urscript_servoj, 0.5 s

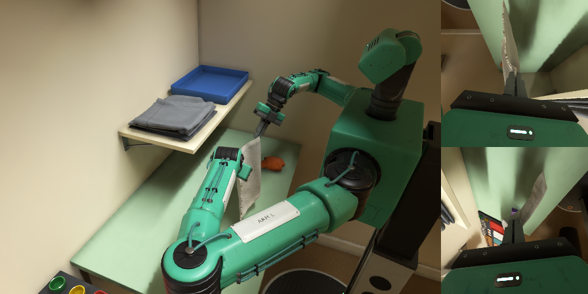R joints 80 47 -72 135 81 -73 -40, 441 -72 348, 21 48 -85, -74 -49 -46, 2. L joints 90 67 -95 139 90 -45 -19, 417 130 308, 16 -65 -75, 99 7 15, 3. Torso joints 729. Base. Camera 63 836 953, 43 -71 -56, -85 -53 2
servoj([1.3985, 0.8252, -1.2552, 2.3546, 1.4196, -1.2723, -0.7059]) # right
rq_move(250) # right
servoj([1.5626, 1.1622, -1.6499, 2.4188, 1.5670, -0.7884, -0.3320]) # left
rq_move(249) # left
set_torso([0.729])
set_base([0.000, 0.000, 0.0000])

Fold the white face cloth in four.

servoj([1.4008, 0.8153, -1.2806, 2.3558, 1.3209, -1.3573, -0.4139]) # right
rq_move(255) # right
servoj([1.6229, 1.1055, -1.6376, 2.4539, 1.4344, -0.9046, -0.0976]) # left
rq_move(254) # left
set_base([0.000, 0.000, 0.0005])
